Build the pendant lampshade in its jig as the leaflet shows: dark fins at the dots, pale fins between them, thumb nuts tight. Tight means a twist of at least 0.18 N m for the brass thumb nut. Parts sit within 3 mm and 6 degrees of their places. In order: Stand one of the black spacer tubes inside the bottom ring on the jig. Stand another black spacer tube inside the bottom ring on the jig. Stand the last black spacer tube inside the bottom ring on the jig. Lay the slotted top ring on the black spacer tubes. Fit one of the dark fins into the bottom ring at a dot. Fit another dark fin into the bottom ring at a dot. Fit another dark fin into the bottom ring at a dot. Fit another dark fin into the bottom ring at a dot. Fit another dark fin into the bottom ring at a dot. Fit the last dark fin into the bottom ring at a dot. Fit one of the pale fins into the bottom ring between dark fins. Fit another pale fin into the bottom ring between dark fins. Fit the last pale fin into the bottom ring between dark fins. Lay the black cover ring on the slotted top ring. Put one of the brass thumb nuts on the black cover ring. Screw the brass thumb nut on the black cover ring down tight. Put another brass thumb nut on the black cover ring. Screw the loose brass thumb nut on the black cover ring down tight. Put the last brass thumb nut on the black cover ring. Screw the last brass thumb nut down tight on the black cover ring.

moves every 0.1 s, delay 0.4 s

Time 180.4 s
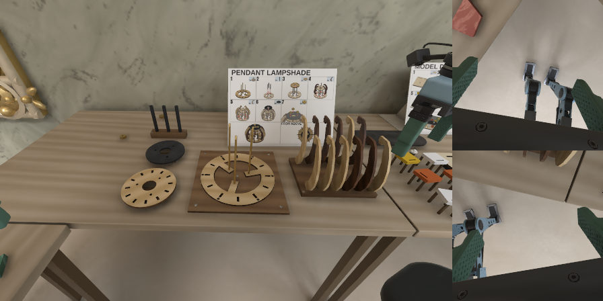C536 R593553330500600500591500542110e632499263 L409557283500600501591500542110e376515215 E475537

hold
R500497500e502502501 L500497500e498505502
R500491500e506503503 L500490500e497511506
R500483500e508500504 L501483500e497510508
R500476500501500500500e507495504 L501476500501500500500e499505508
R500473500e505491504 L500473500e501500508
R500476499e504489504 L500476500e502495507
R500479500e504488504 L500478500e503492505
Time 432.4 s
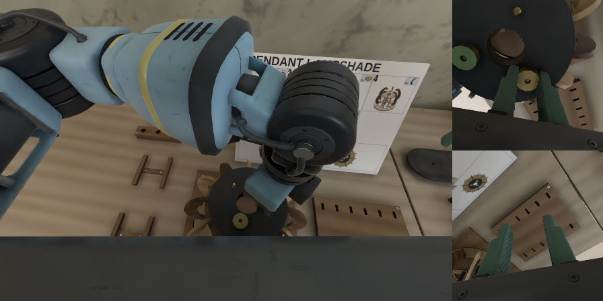C556 R605571301500600500583500445036e646533238 L520584282500600500582500557022e446534304 E500557

L500500500499528500500
L500500500499528499500
L500500500500528499500
L500500500500528500500
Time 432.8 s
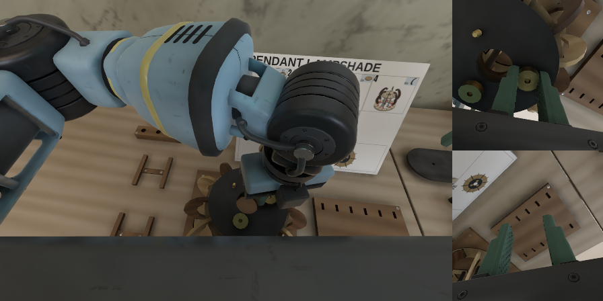C556 R605571301500600500583500445036e646533238 L520584282500600500600500507022e446535304 E500557

L500500500500529500500
L500500500500529499500
L500500500500528499500
L500500500499528500500
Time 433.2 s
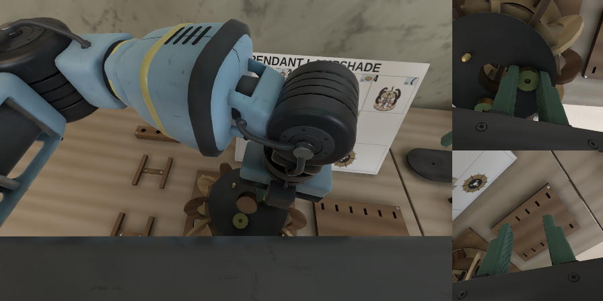C556 R605571301500600500583500445036e646533238 L520584282500600500593500464022e446536304 E500557

L500500500499528500500
L500500500500529499500
L500500500500529499500
L500500500500529500500
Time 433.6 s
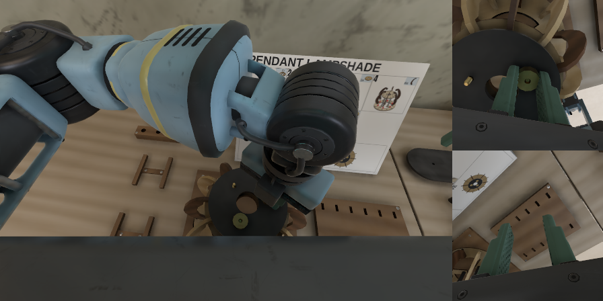C556 R605571301500600500583500445036e646533238 L520584282500600500570500429022e446536304 E500557

L500500500500529500500
L500500500499529500500
L500500500499529500500
L500500500500527499500
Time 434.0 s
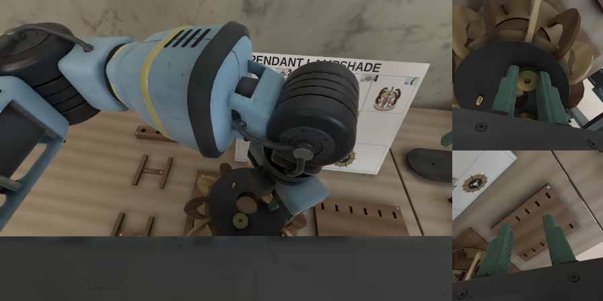C556 R605571301500600500583500445036e646533238 L520584282500600500534500406022e446537304 E500557

L500500500500517499500
L500500500500507500500
hold
hold
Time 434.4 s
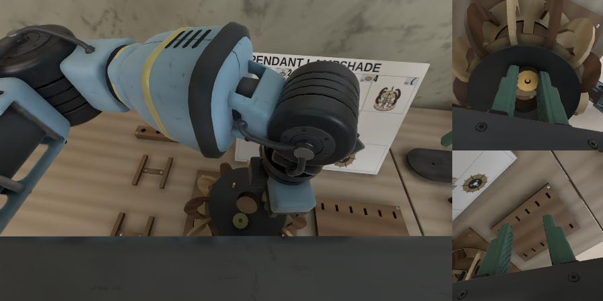C556 R605571301500600500583500445036e646533238 L520584282500600500492500400022e446538304 E500557

L500500500500501500514
hold
hold
hold
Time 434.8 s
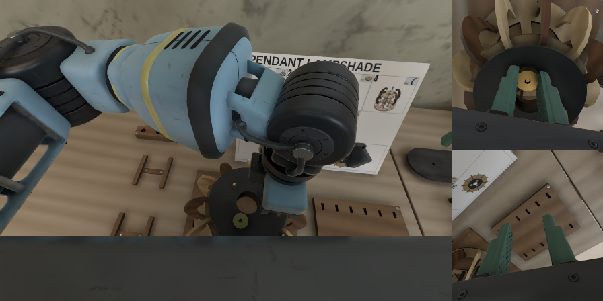C556 R605571301500600500583500445036e646533238 L520584282500600500483500401022e446538304 E500557

L500498500
L500490500
L497482501500499500506
L483480507500492500500
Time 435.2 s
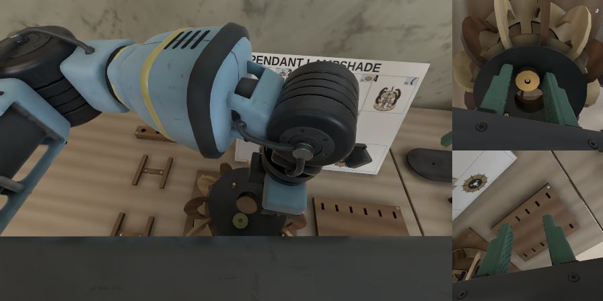C556 R605571301500600500583500445036e646533238 L520584282500600500482500402036e446538304 E500557

L465483514500483500500e464488501
L449489519500475500500e445492499
L440495522499470500500e435498494
L438498523499468501500
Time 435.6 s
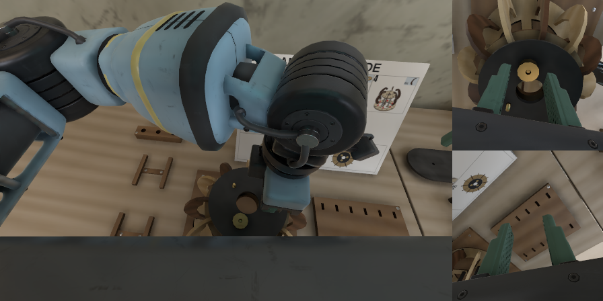C556 R605571301500600500583500445036e645533238 L516578284500600500487500401042e443534305 E500557

L437499524500468501500
L438499524500469501500
L437500524500468501500
L437502526500466501500e443501467
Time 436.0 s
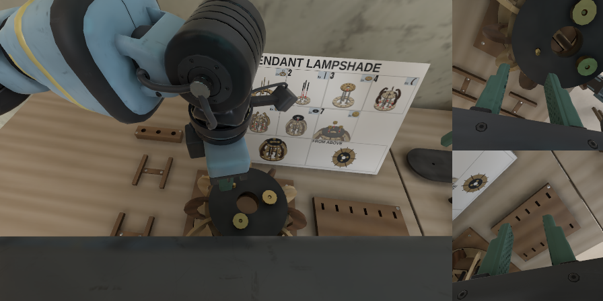C556 R605571301500600500583500445036e646533238 L492575293500600500530500405042e416532302 E500557

L439505527500466501500
L441508529500464501500
L442512531500462501500
L443515531500462501500
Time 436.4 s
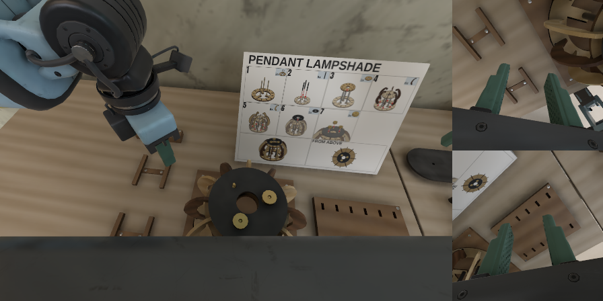C556 R605571301500600500583500445036e646533238 L464575303500600500572500431042e389534289 E500557

L443516531500462501500
L443515532501461501500e483503479
L443515532501461501500e488501484
L443515532500461501500
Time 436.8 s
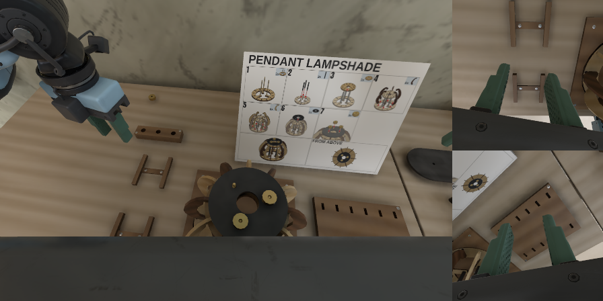C556 R605571301500600500583500445036e646533238 L438579316500600499598500481042e374537275 E500557

L446515530500463501500
L452514527501468501500
L462510522501474501500
L475507515501482500500
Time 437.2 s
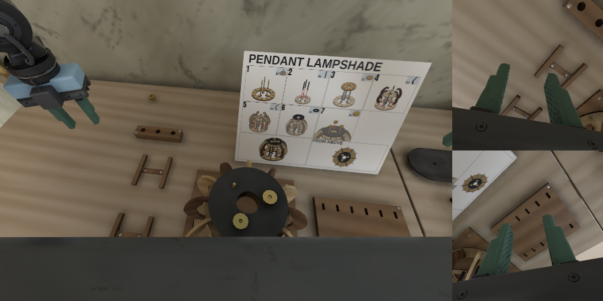C556 R605570301500600500583500445036e646533238 L412585330500600499591500541042e368538268 E500557

L487504509501490500500
L495502504
L500500502500499501500
hold
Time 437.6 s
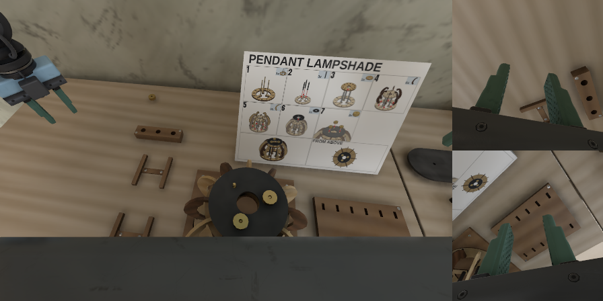C556 R605570301500600500583500445036e646533238 L394590339501600500568500574042e368540267 E500557

L500500500
B500500499
B501502490
B501506475
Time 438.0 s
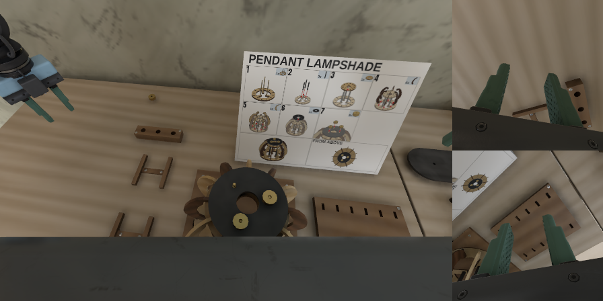C556 R605570301500600500583500445036e646533238 L393591341500600500565500576042e369540268 E500557

B502510458
B504513445
B504515438
B504515436
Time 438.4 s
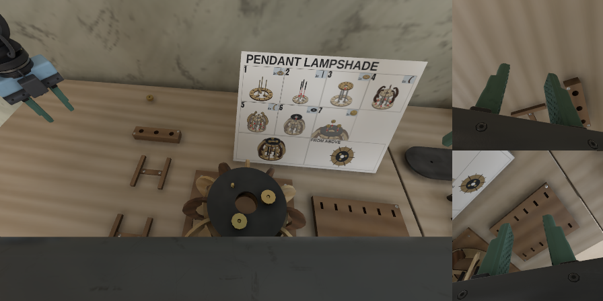C556 R605571301500600500583500445036e645533238 L393591340500600500565500576042e368540268 E500557

B504514440
B504512450
B502509463
B501505479
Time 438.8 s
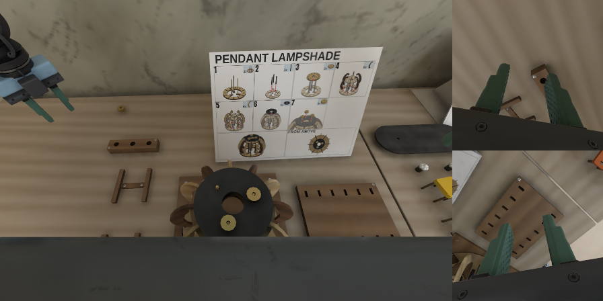C556 R605570301500600500583500445036e646533238 L393591340500600500565500576042e369540268 E500557

hold
hold
hold
hold
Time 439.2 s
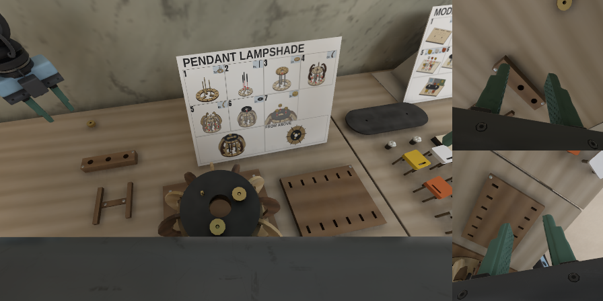C556 R605570301500600500583500445036e646533237 L393591340500600500565500576042e369540268 E500557

hold
L498505505500494500500
L495512511500486500500
L492524517500477500500
L489535522500470500500
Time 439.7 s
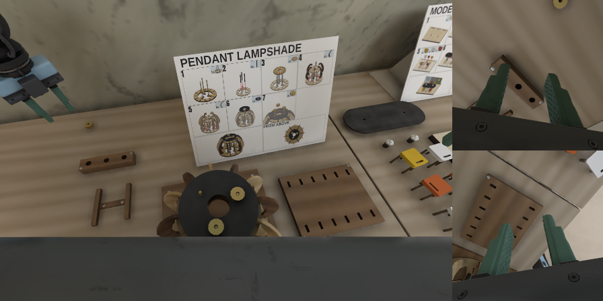C556 R605570301500600500583500445036e646533238 L393591340500600500565500576042e368540268 E500557

L487543526500465500500
L486546529501463501500
L487540527501470501500
L489531524501478501500
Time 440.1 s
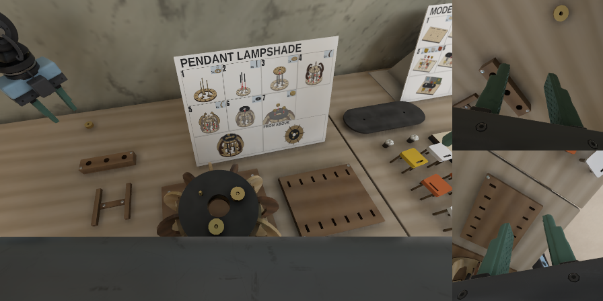C556 R605570301500600500583500445036e646533238 L390598346500600499543500590042e372544273 E500557

L492520517501486501500
L496510510501493500500
L498504505
hold
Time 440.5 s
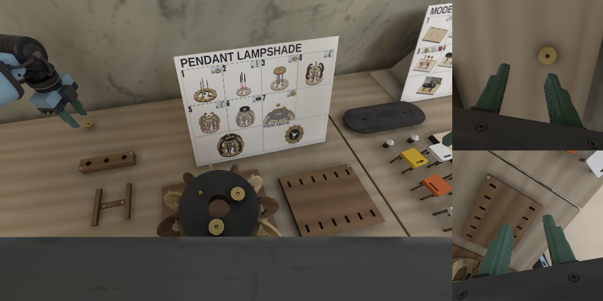C556 R605570301500600500583500445036e646533238 L384617358501600499495501600042e384552283 E500557

L500500500
hold
hold
L500503500500505500500
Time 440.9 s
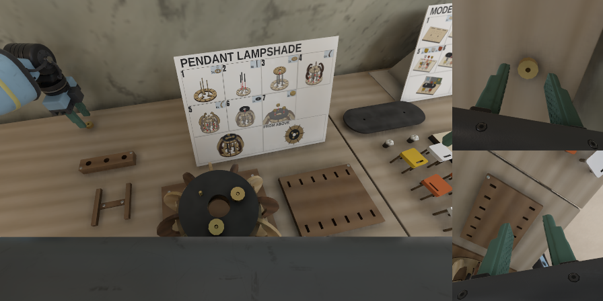C556 R605570301500600500583500445036e646533238 L382621362501600500485500599042e388553286 E500557

L500507500500509500500
L501511500500510500500
L501513500500508500500
L501512500500505500500
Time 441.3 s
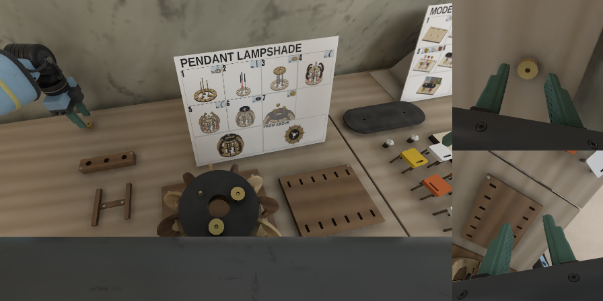C556 R605570301500600500583500445036e646533238 L382621362500600500486500599042e388554286 E500557

L500508500500501501460
L500503500500500500460
L500500500500500500460
hold
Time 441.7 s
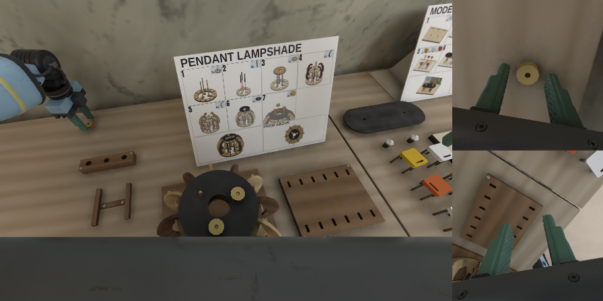C556 R605570301500600500583500445036e646533238 L383626362500600500500500600042e389556287 E500557

hold
hold
L500499500
L502492499500498500500
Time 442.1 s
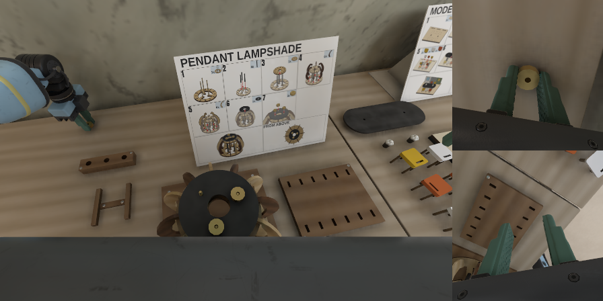C556 R605570301500600500583500445036e646533238 L383627362500600500500500600022e390556287 E500557

L506485496500496500500
L517482488500489500500
L527483479500481500500
L535482473500475500500
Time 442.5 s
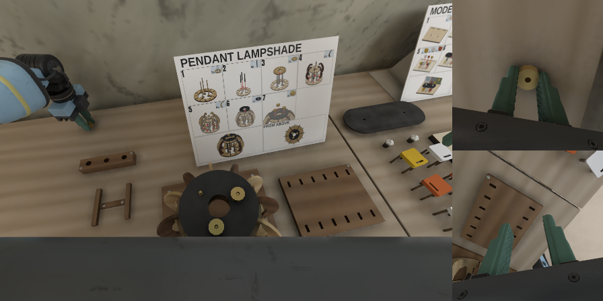C556 R605570301500600500583500445036e646533238 L383627362500600500500500600022e389556286 E500557

L542479469500471499500
L545477467500469500500e484489486
L546476466499468500500
L549476465499467499500
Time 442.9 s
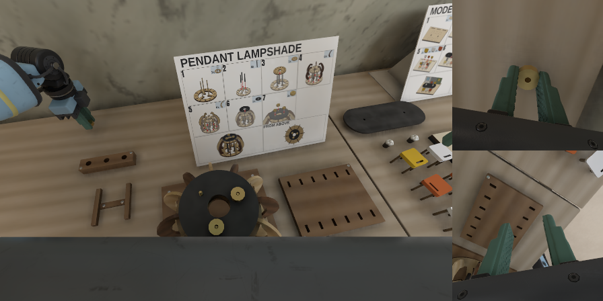C556 R605570301500600500583500445036e646533238 L392619355499600500478499598022e379552279 E500557

L549475464500466500500
L549475463499465500500
L549476464499466500500
L549477465499467500500
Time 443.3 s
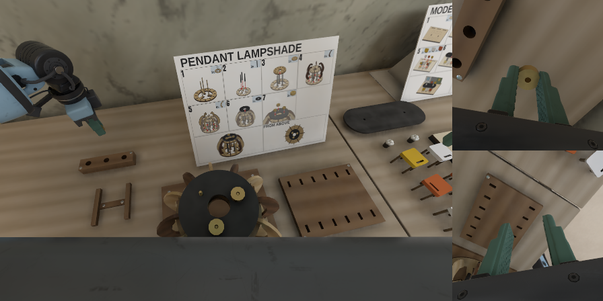C556 R605570301500600500583500445036e646533238 L412609341500600500436499577022e374548273 E500557

L549477465500467500500e513493515
L549478465500466500500e516492518
L548479465499466500500e520494521
L549479464499466500500e527495525
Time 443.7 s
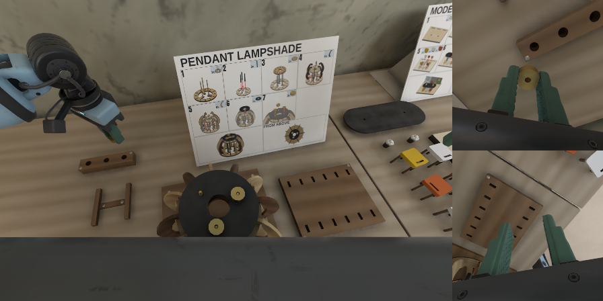C556 R605570301500600500583500445036e646533238 L433598325499600500407499536022e375547276 E500557

L549479465500467500500e532492527
L549479465500466500500e535477527
L549479465499466500500e539460525
L549479465499466500500e544461523
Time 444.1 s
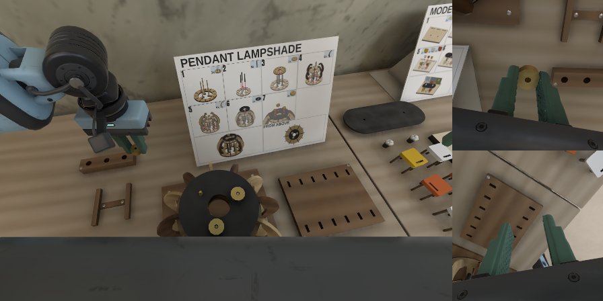C556 R605570301500600500583500445036e646533238 L454589309499600500401500485022e384544285 E500557

L543484468500469500500
L536489473500474500500
L524496482499483499500
L512504492499492499500
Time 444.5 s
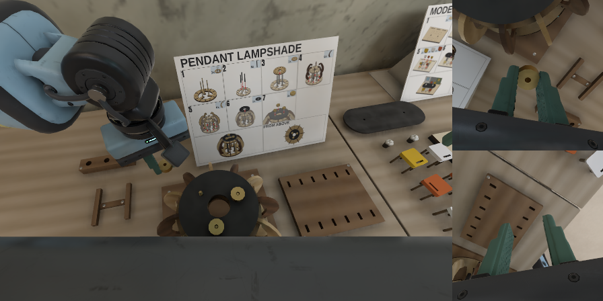C556 R605571301500600500583500445036e646533238 L476580294499600500421500439022e402531297 E500557

L504505497500497500500
L501502500500499500500
hold
hold
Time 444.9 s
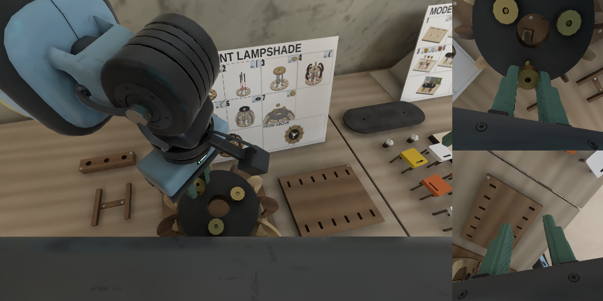C556 R605571301500600500583500445036e646533238 L489577284500600500444500417022e414527301 E500557

hold
L498501501
L497503502
L497504503
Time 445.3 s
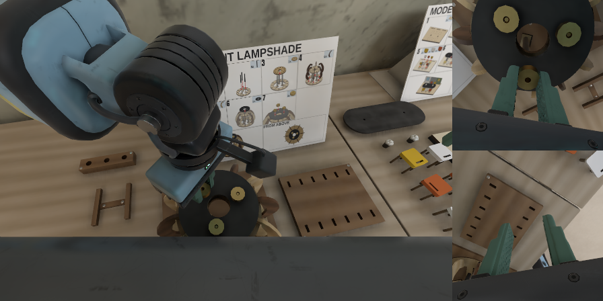C556 R605570301500600500583500445036e646533238 L490578284500600500446500416022e415527301 E500557

L497504503
L498504502
L499505500
L500505500
L500505500
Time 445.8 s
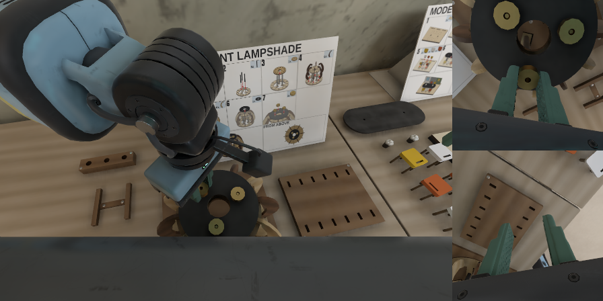C556 R605570301500600500583500445036e646533238 L489579285500600500446500416022e413528301 E500557

L500506500
L500506500
L500504500
hold
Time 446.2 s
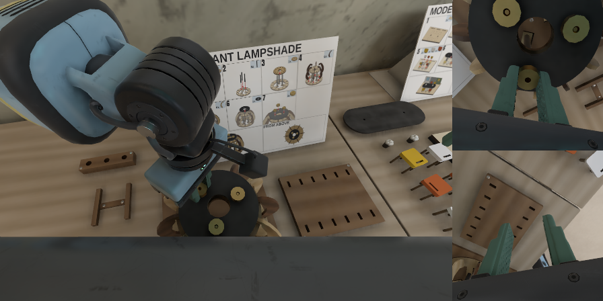C556 R605570301500600500583500445036e646533238 L488581285500600500446500416022e413529301 E500557

L500500500
hold
hold
hold
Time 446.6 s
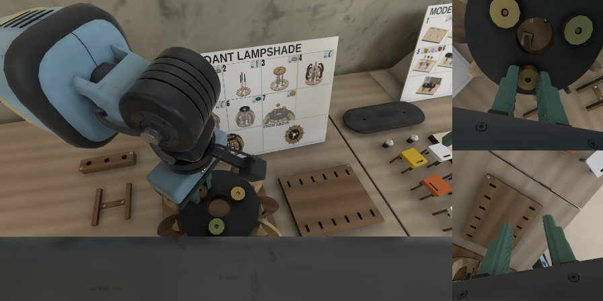C556 R605571301500600500583500445036e646533238 L488583285500600500446500416022e413530301 E500557

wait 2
L500500500500524500500
L500500500500547499500
L500500500500556499500
L500500500500556499500
L500500500500556499500e500503500
L500500500500556499500
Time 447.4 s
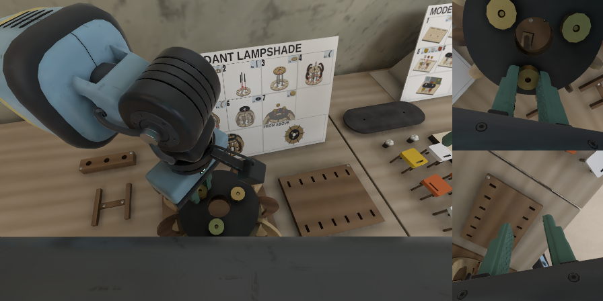C556 R605571301500600500583500445036e646533238 L488583285500600500427500432022e413532301 E500557

L499500500500556499500
L499500500500557499500
L499500500500557499500
L499500500500556499500e500502499
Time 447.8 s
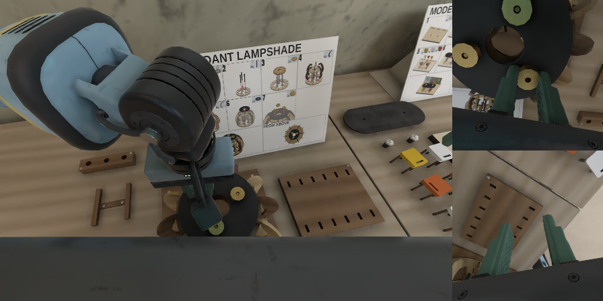C556 R605570301500600500583500445036e646533238 L488583285500600500401500510022e413534301 E500557

L499500500500556499500
L499500500500556499500
L499500500500556499500
L499500500499556499500
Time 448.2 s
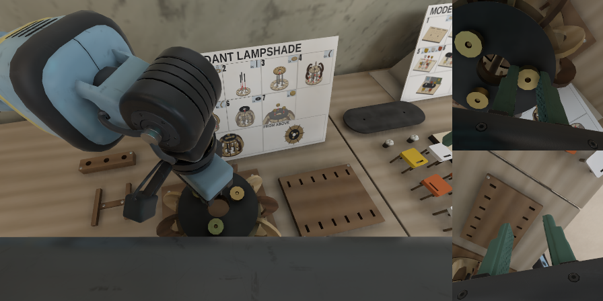C556 R605570301500600500583500445036e646533238 L488583285500600500443500582022e414536301 E500557

L500500501499557499500
L500500501500556499500e500501500
L500500501500556499500
L500500501500556499500
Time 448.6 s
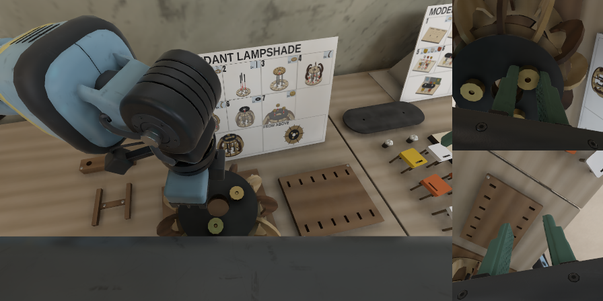C556 R605571301500600500583500445036e646533238 L488583285500600500525500597022e414538301 E500557

L500500501500556499500
L501500502500557499500
L501500502500557499500e500501500
L501501502500556499500
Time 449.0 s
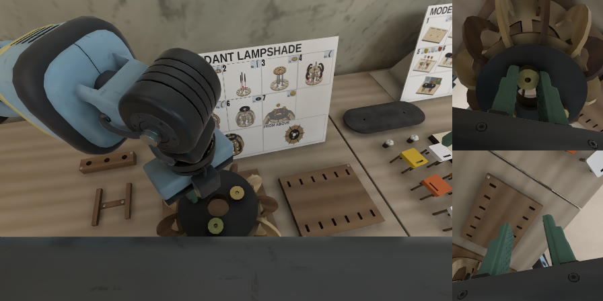C556 R605570301500600500583500445036e646533238 L488583285500600500590500544022e414539301 E500557

L501501501500556499500
L502500501500556499500
L502500501499557499500
L502501501499552499510
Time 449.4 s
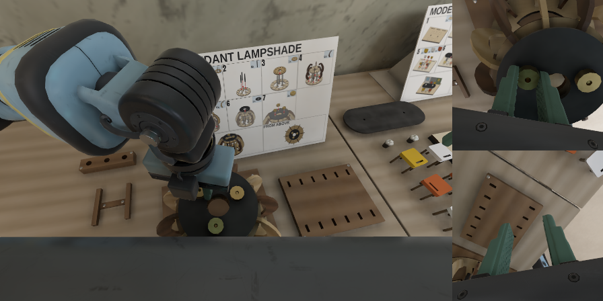C556 R605570301500600500583500445036e646533238 L488583285499600500592500460022e414540301 E500557

L502501501500532499500e498500500
L501500501500511499500
hold
L500500500500496500500e499495500
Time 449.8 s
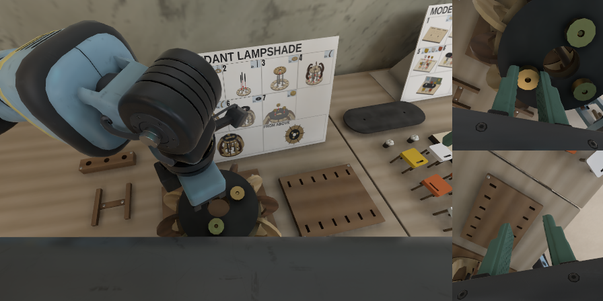C556 R605570301500600500583500445036e646533238 L488583285499600500531500405022e415542301 E500557

L500500500500475500500e496484500
L500500500500453500500
L500500499500444500500e500491499
L500500499500442500500
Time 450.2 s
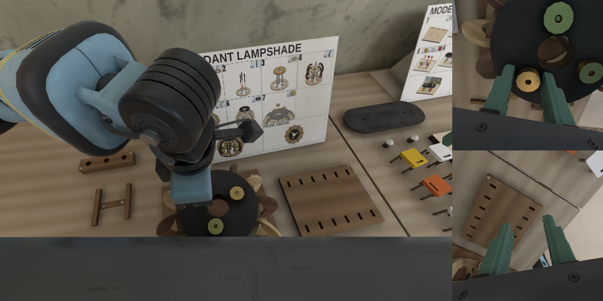C556 R605570301500600500583500445036e646533238 L488583285500600500513500401032e414541301 E500557

L500500500499442500500
L500501500499441500500e499496500
L500500501500442501500
L500499500500442501500
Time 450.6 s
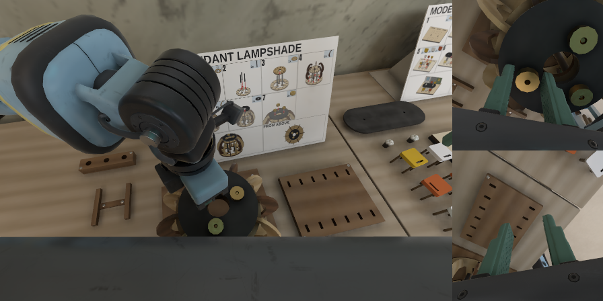C556 R605571301500600500583500445036e646533238 L489583285500600501573500432032e414536301 E500557

L500499500500442500500
L500500500500441500500e499494499
L500501500500441501500
L500500500500442501500
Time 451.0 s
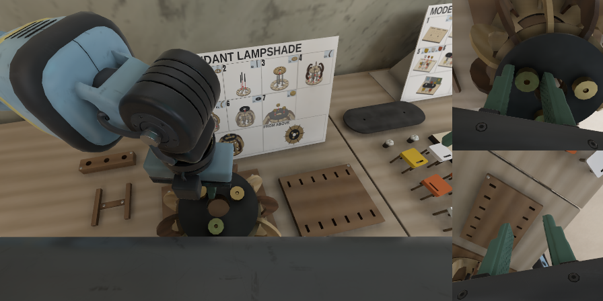C556 R605570301500600500583500445036e646533238 L488583285500600500599500514032e413534301 E500557

L500500500500442500500e500493499
L500500500500442500500
L500500500500441500500
L500500500500441500500
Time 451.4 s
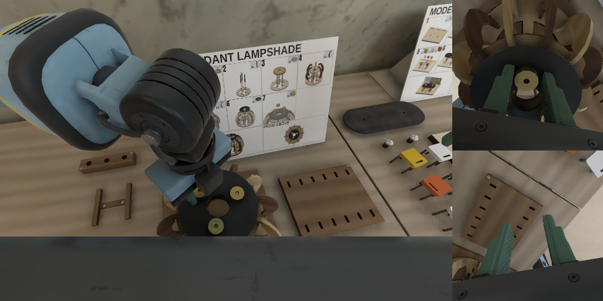C556 R605571301500600500583500445036e646533238 L488583285500600500551500586032e413533301 E500557

L500500500500442501500e500493500
L500500500500442501500
L500500500500442501500
L500499500500442501500
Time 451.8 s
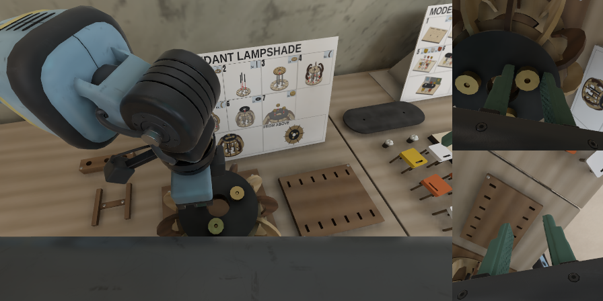C556 R605571301500600500583500445036e646533238 L489583285501600500465500594032e413530301 E500557

L500500500500442500500e500490498
L500500500500442500500
L500500500500442501500
L500501500500446501500
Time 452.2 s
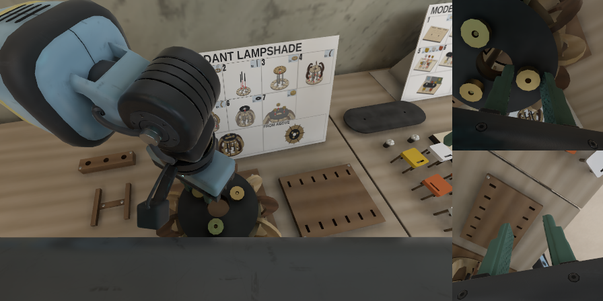C556 R605570301500600500583500445036e646533238 L488583285500600500405500532032e413527300 E500557

L500500500500467500500
L500500500500488500500
hold
L500500500
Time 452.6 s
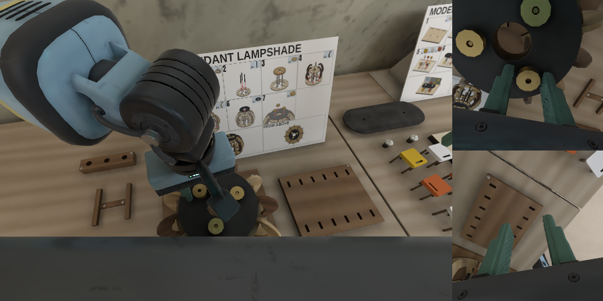C556 R605571301500600500583500445036e646533238 L488583285500600500415500447032e413524300 E500557

L500500500500500500468
L499500500500498500500
L499499500500500500500
L500499500500521500500
